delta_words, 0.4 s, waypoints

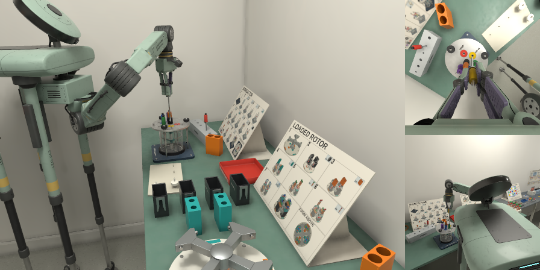R -165 302 1337, 0 100 0, -58 0 -81, 13. Base. Camera 624, -1 36 93, 100 3 0

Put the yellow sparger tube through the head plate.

R right 4 down 89 near 3 tipaway 0 close 6 B500500500
